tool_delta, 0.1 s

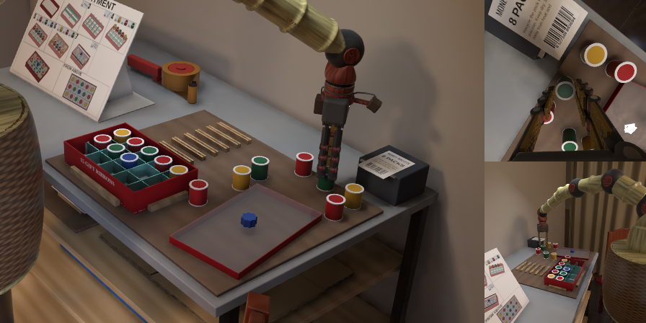R 250 846 1530, 0 100 0, -22 0 -98, 39. Base. Camera 913, 3 49 87, 100 -7 0

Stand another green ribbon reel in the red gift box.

R500500486500500500491 B500500500
